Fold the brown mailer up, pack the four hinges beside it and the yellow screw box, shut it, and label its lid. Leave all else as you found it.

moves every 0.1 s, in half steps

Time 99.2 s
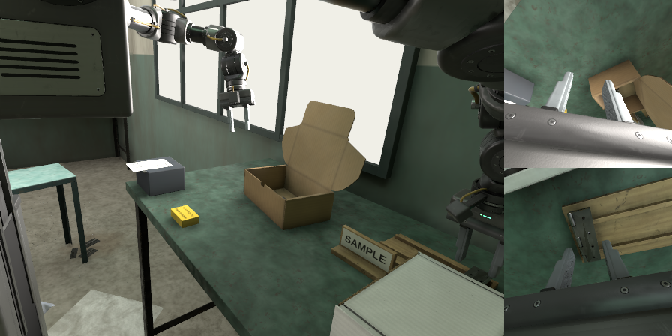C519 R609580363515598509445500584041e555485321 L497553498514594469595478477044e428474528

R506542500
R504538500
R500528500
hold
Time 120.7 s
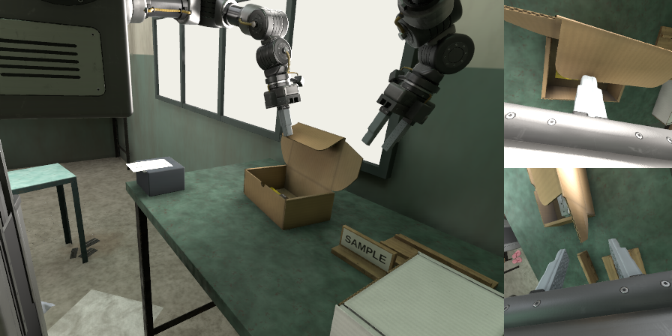C519 R575539413464592517587527541058e545455360 L530544456525595483541474413000e468460506

L438448539500530502540
L453464564502556498536
L469478586504576494500
L483488596504586490500
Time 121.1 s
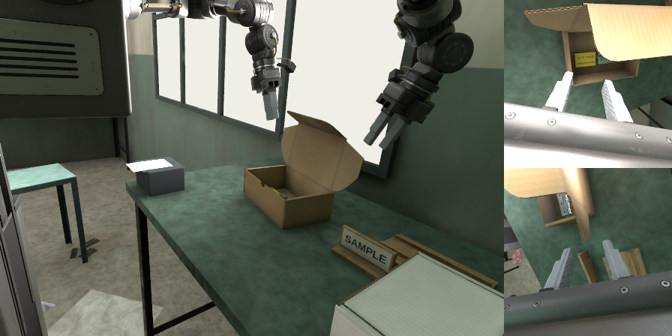C519 R574538413464592517587526541043e545455360 L520535468519595477509475404044e455455514

L499498590504590488500e476480510
L517504580502594488500e510484490
L537512564500596488500e548488466
R500504498 L554520549498594488500
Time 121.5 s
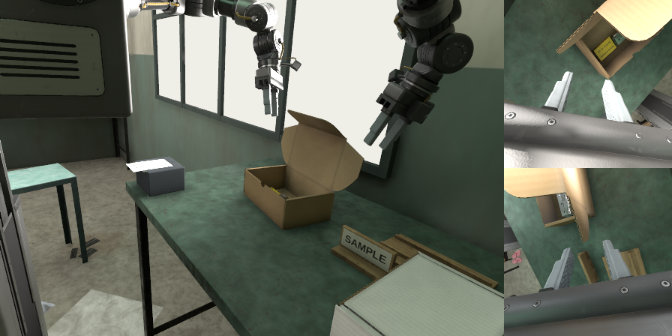C519 R574538413464592517587526541043e545455359 L522536485509594468447477418044e456452513

R492522502502498496500 L562528539498592488500
R482540504506496492500 L560536531498584488500
R474548504506496490500e518518468 L540548510498554492500
R474542504506496490500 L518556490500522496500e536548474
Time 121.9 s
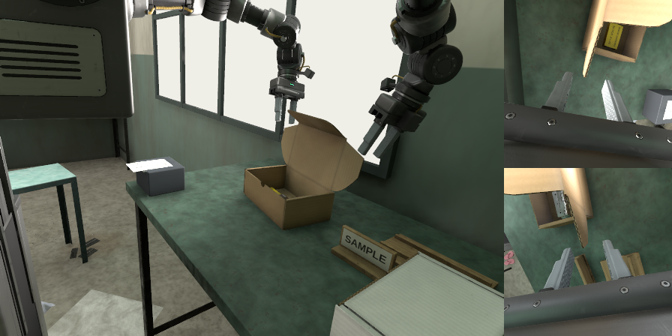C519 R572545414468593519588521543043e547457355 L534543491497593464411481458044e475455498

R480526504 L502542488
R490508504
hold
hold
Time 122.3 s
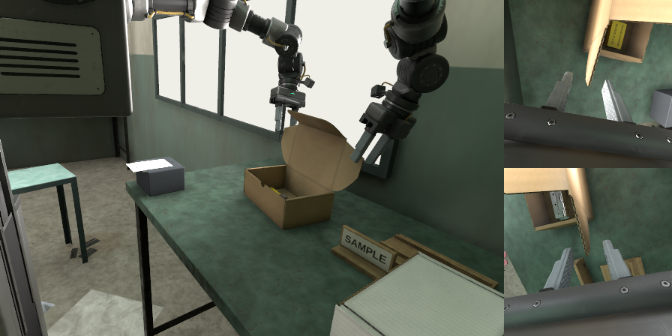C519 R569548415470593520588518545043e548458354 L534549490497593464410482460044e476460497

hold
hold
L498500500
R498500498 L496498500
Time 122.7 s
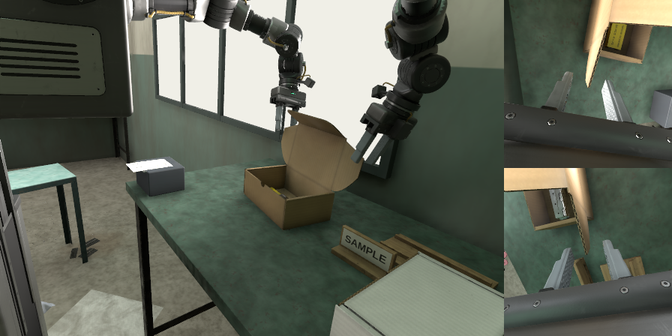C519 R569549414470593520588519545043e548458354 L534548489497593465410482460044e476460497

L498498498
hold
hold
hold
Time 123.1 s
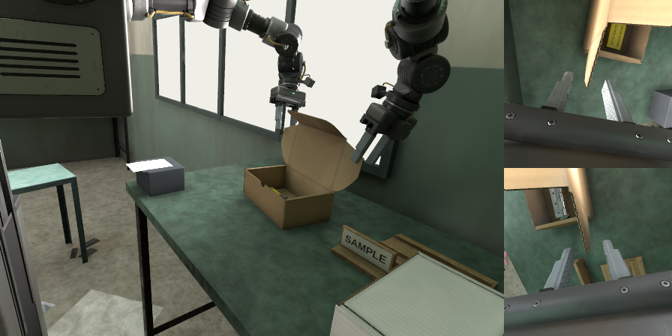C519 R569549414470593520588518545043e549458353 L534548489497593465410482460044e476460497

hold
R500498502502498498460 L496500500500498498460
R498498502504498496460 L494500498502494498460
R498498500502498498460 L494500500502496498460
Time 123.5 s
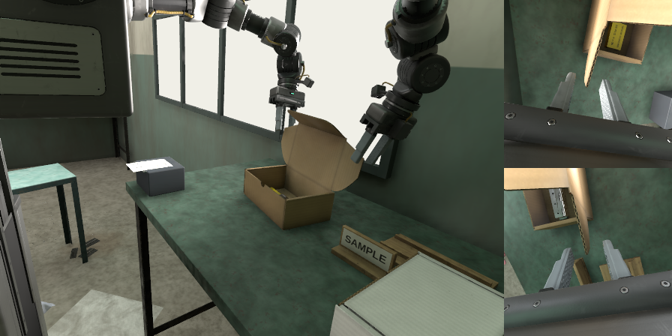C519 R569548414471593521587517546042e549458352 L533548489498594465411483458029e474459499

R496498498500502498460 L496498498502496498471
R490498496496518498473 L490498494504482500500
R480496492494540498500 L482496488506462502500
R466494492492562496500 L472494478508440504500
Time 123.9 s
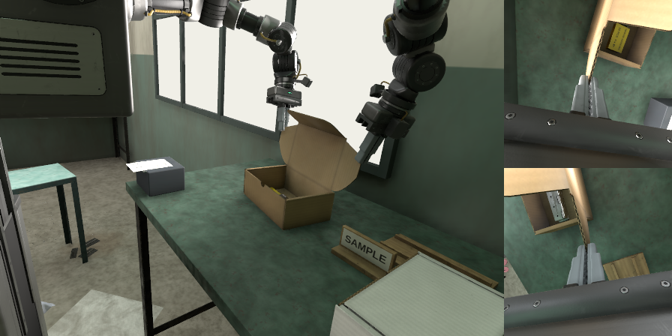C519 R567548413475594522593516534002e550457348 L531548488503595468417484446002e469459504

R456492492488578494500 L468492470510424506500
R450492500488588494500 L470492462510414506500
R448492509486594496500 L476492456512410506500
R448492519486596496500 L484494450512408508500
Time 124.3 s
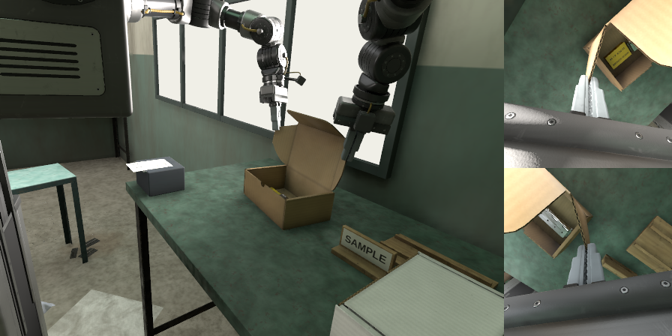C519 R558547413494597523596512474002e552457340 L525547481514597482461488409002e460460512

R450494524486596496500 L489494448512408508500
R456496532486594494500e475494580 L497496448512408506500
R462498536488590494500e467496592 L503498448512412506500e559482445
R464504534492578490500e465498586 L504504452512422498500e557474441
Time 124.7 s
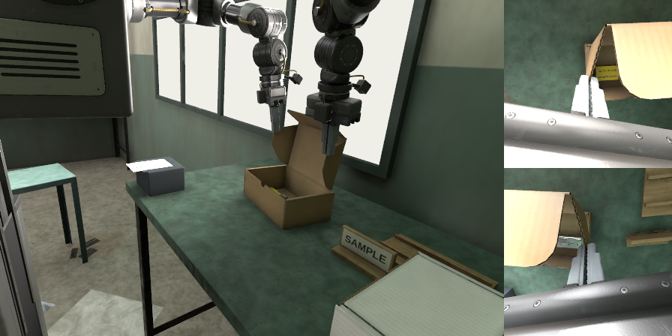C519 R549546419511599512560503420002e548456354 L525546471516599501524497403002e468459506

R464512526502564480500e463490576 L496512458514436488500e547472446
R452532502516540462500e471498558 L472534464520462464500e530486464
R438552483527516444500e463504568 L446554469525486444500e534502460
R442556475526498450500e457516574 L442556475521502448500e540524458
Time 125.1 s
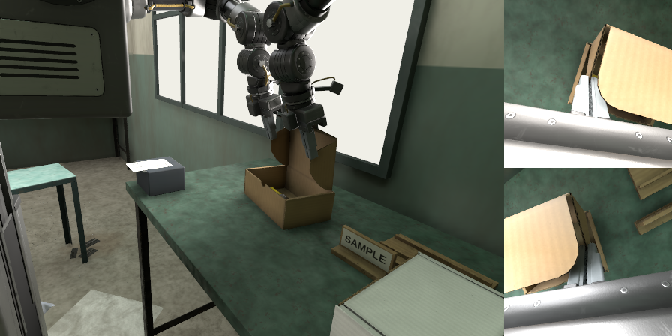C519 R540551420540591515532501405002e541455368 L520551463536591522552500414002e476456496

R460548478516492464500e459524568 L458548484514508464500e540538458
R480540484508490476500e469530550 L474540494512510478500
R486538484504488480500 L478538498512512486500
R492530488500490486500 L486530500510508492500
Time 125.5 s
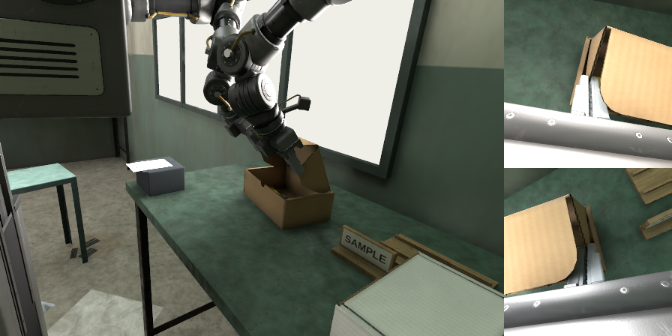C519 R534558416557578526539503408002e533461380 L513558461557578527545498411002e484463488

L494518500504504498500
hold
L500506502
hold
R502506500498500504540
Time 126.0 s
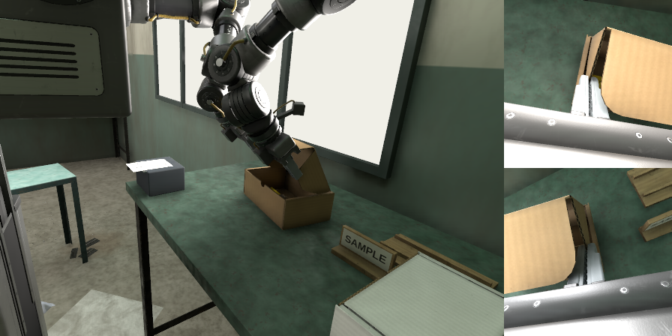C519 R533560416560575528541501409002e531463383 L512560461559576528544499410002e485466485

R502506500498500504540
R502506500498500502540
R502504500498500502540
R500502500498500502532
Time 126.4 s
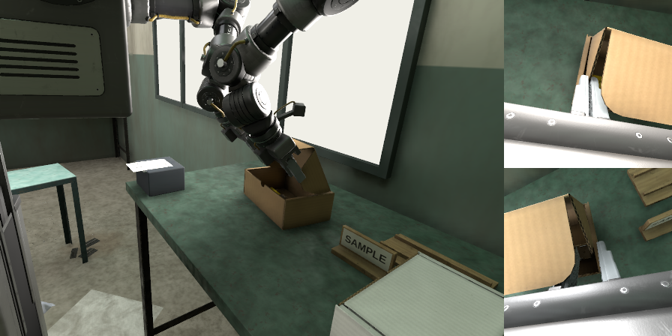C519 R533560416559576527541501409034e531463382 L512560461559576527544499410002e485465485

hold
hold
R502500500
R498498494
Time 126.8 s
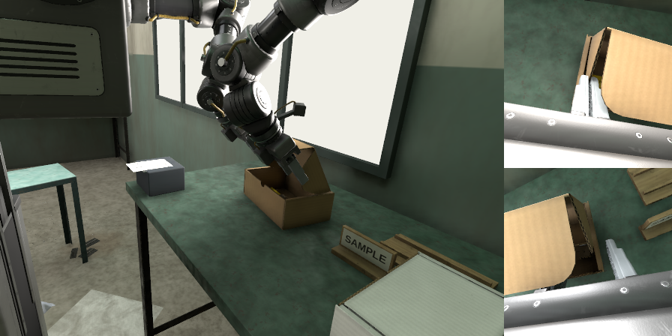C519 R533560415558577527541501409052e532463382 L512560461559576527544499410002e485465485

R488488476500498502500e488466508
R488484454500498508500e496452494
R507488426498498514500e543464440
R531494412498504522500e591488373
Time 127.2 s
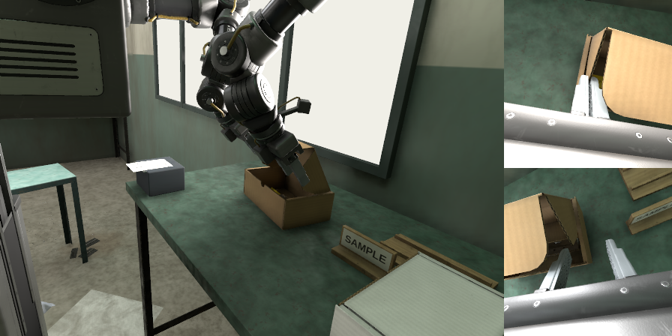C519 R533557405553580527542503409052e533456378 L512560461559576527543499410002e485466485

R543486420502516530500
R539472448506532538500
R532446488508552546500
R526430518511566552500
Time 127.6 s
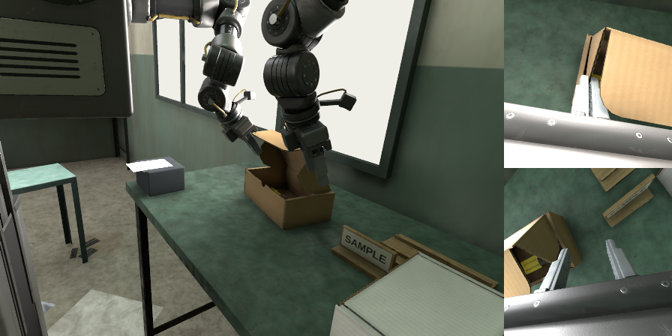C519 R541550396535592519513516402052e548451350 L512560461559576527544499410002e485465486

R524422530511574554500
R520428534511574552500
R508444546506572546500
R493462562500568538500e486492538
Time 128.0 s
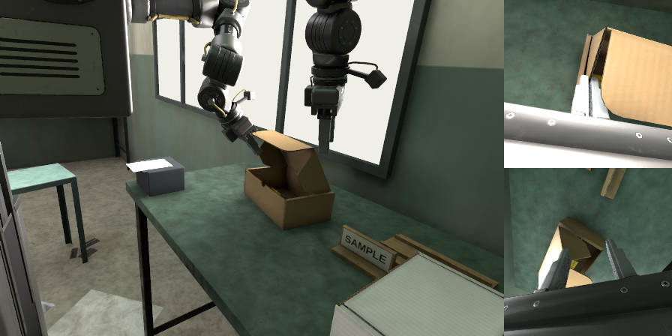C519 R544537404510599513457516411052e549444340 L512560461559576528544499410002e485466486

R473482586494564530500e475502584
R459496598490562522500e463504608
R453504604486560520500e455516618
R457506600488558520500e451524612
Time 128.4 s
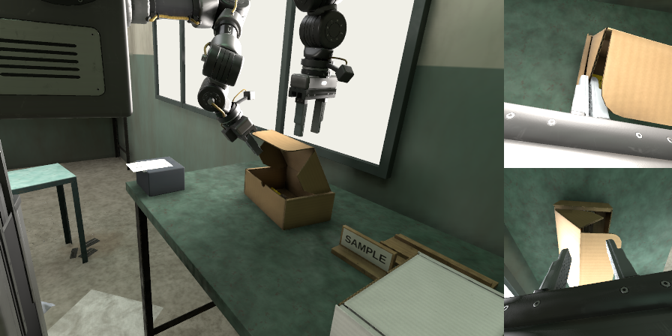C519 R536536424497600504422500438052e542444360 L512560461559576527543499410002e485465486

R461512588490552518500e455536596
R471522568492540512500e463538574
R484538536496522506500e480540544
R496544512e496532516
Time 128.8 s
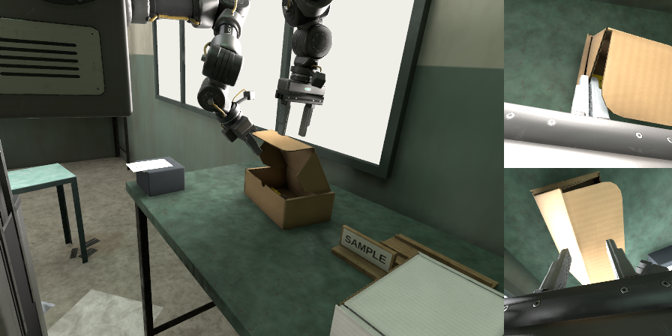C519 R530541435490599501410491458052e535452376 L512560461559576527543499410002e485466486

R502528500
hold
R500500500
hold
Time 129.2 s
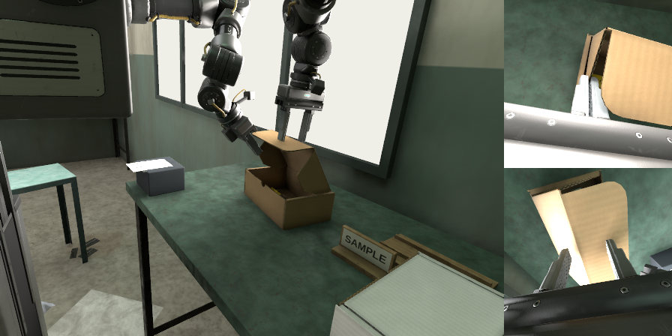C519 R531544435490599501410492458052e535454376 L512560461559576527543499410002e485466486

hold
hold
L500504502500500502516
hold
hold
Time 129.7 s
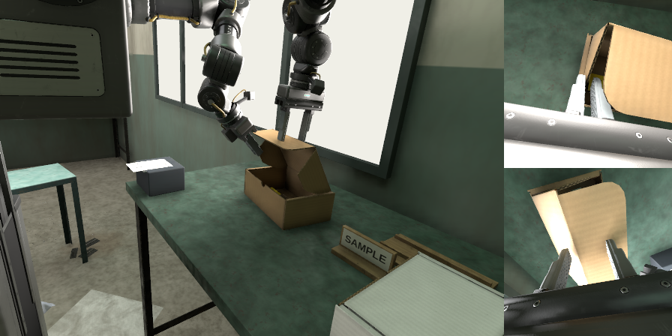C519 R531544435490600501410492458052e535454376 L512560461559576527543499410017e485466486

hold
L492496502
L472488504496500504500
L458482512492500508500e472468536
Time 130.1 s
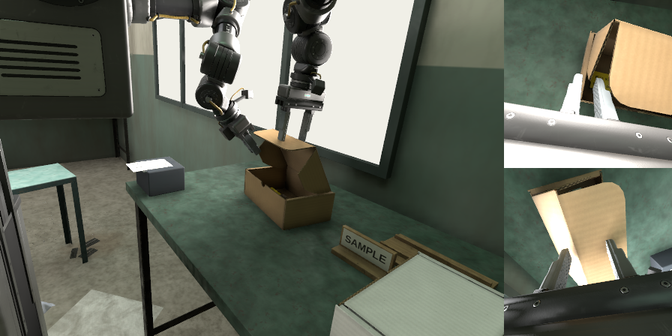C519 R531543435490599501410492458052e535454376 L509559462557578526543498410018e484465487

L462488530486502514500e421476601
L474496548480504518500
R500506502 L489498556472504520500
R498522502498500502500 L513490552460508522500
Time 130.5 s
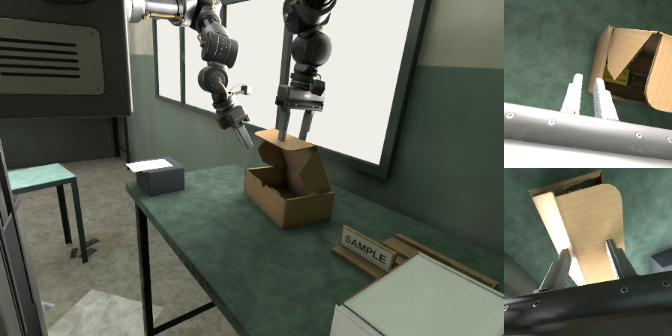C519 R531544436490599501410491458052e535454376 L504558471547588512542490410018e463463511

R500534498 L538480542448512525500
R504536498 L554472537442512525500
R508532500502500498500 L554472533446512521500
R508532500504500492500 L534482522466508512500
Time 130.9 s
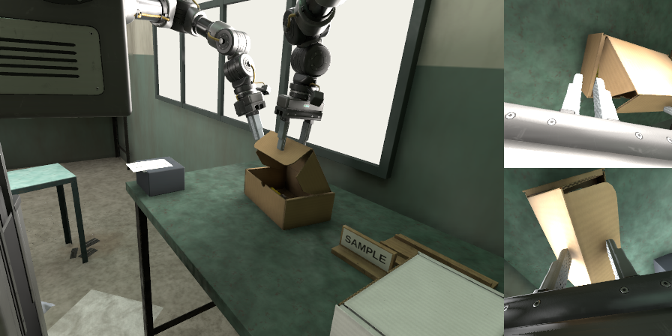C519 R531550436490600501410492458052e535458377 L514553478532592476539464415018e443464523

R504532498506500486500
R496534496508500482500
R490536494510500480500
R488536492512500478500
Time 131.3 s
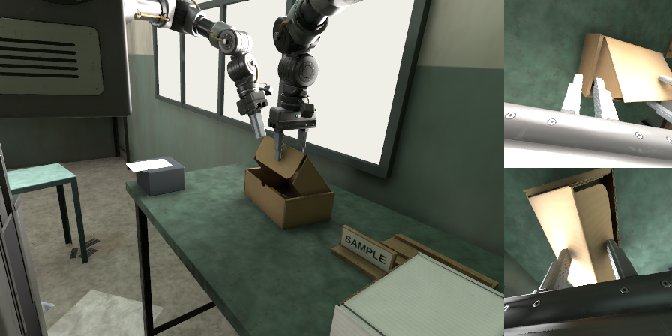C519 R530556435503600507410506458053e537461375 L514552478531591474539462416018e442464523

R488534494512500478500
R490532494510500480500
R490532494508500484500
R490530494506500488500
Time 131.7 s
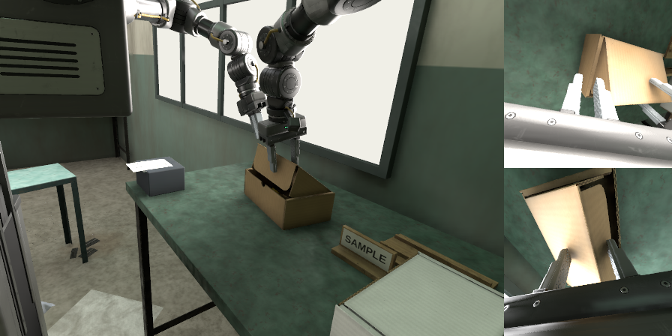C519 R528562434517598514411521459053e537464375 L514553479531591474539462416018e442464523

R490530494
R490526494498500502500
R490524494494500510500
R490522494492500518500
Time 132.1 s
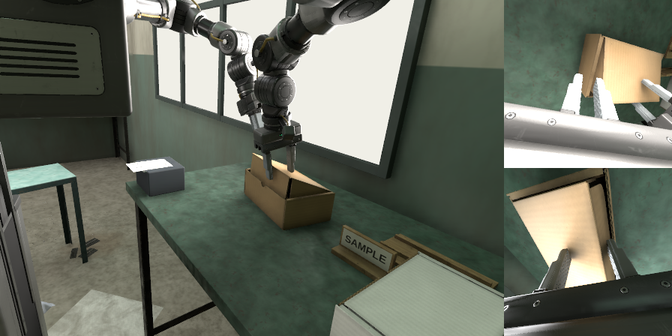C519 R525566433515598513411519458053e537468376 L514553479531591474539462416018e442464523

R492522496490500524500
R492524496488500528500
R494524496488500528500
R496524498488500524500
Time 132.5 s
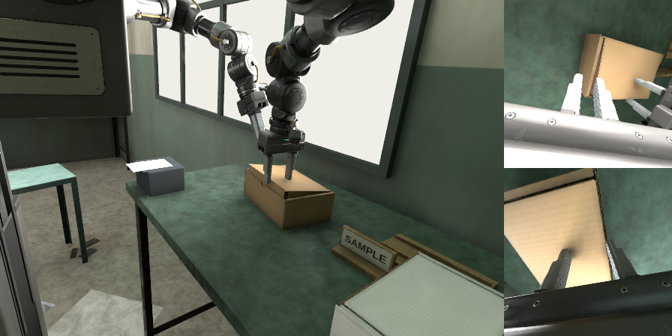C519 R524570432498600506409501458052e537472375 L514553479531591474539462416018e442464523

R498520498490500520500
R498516498
R498510498e498504504
Re498496504
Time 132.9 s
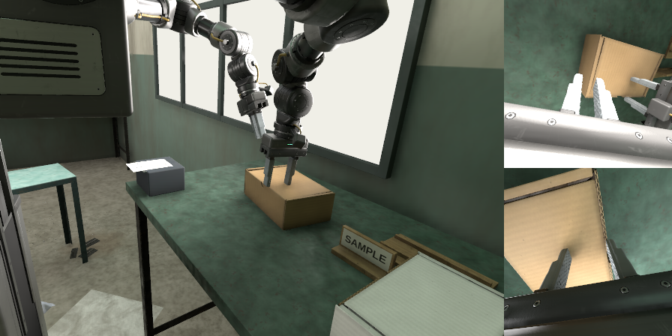C519 R524573432492600502410494458052e536474377 L514553479531591474539462416018e442464523

hold
hold
hold
R498500498 L500498500
R498492498e500494500 L500488500e502482498
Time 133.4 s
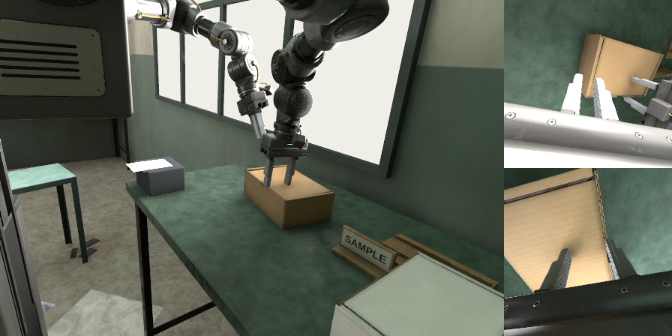C519 R524573432492600502410494458052e536474377 L514552479531591474539462416018e442464523

R498476498e500478500 L500474500e502468498
R500460500e500462500 L500458498e502458498
R500450500e500454498 L498450498e498456500
R500456500e500460500 L498456500e500460500
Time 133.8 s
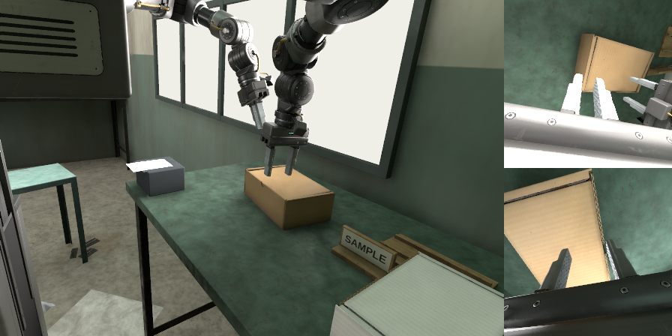C519 R524566432492600502410493458052e536467377 L514545479531591474539462416018e442456523

R500454500e500456500 L500456500e500458500
R500456500e500456500 L500458500e502456500
R500454500e500454500 L500454500e502454500
R500454498e500454500 L500454498e502454500
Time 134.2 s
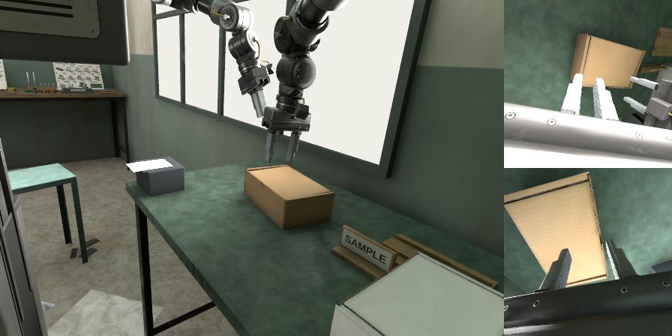C519 R524555432492600502410493458052e536458377 L514535479531591474539462416018e442447523

R500450500e500450500 L500450500e500452500
R500452500e500452500 L500452500e500452500
R498462500e498460502 L500462500e502458500
R498476500e498472502 L500476500e502468500
